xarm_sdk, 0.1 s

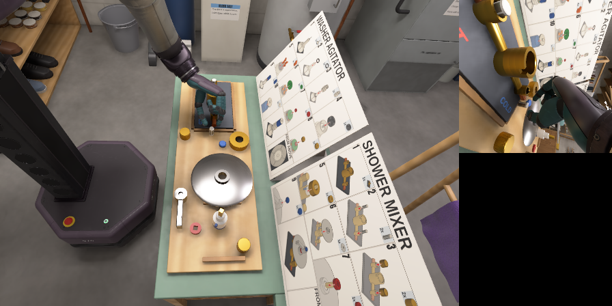R 528 -81 62, 5 -68 -73, 100 7 0, 12, tips 15 27 124, 15 66 126, 7 43 74, -10 41 66, -21 39 59. Base. Camera 506 -571 668, 10 53 -84, 100 -4 9
arm.set_servo_cartesian([527.6, -81.1, 62.4, 180.0, 42.8, 93.9])
arm.set_gripper_position(110)
arm.move_thumb(15.1, 27.5, 123.9)
arm.move_index(15.1, 66.5, 125.8)
arm.move_middle(6.7, 43.4, 74.1)
arm.move_ring(-9.7, 40.5, 65.8)
arm.move_little(-21.0, 39.5, 59.1)
base.move(0.0, 0.0, 0.0)

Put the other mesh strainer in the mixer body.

arm.set_servo_cartesian([527.8, -85.9, 45.7, 179.9, 42.8, 94.0])
arm.set_gripper_position(112)
arm.move_thumb(15.0, 27.6, 124.0)
arm.move_index(15.0, 66.2, 125.8)
arm.move_middle(6.6, 44.1, 73.4)
arm.move_ring(-9.7, 40.6, 65.3)
arm.move_little(-20.8, 39.5, 59.2)
base.move(0.0, -0.1, 0.0)
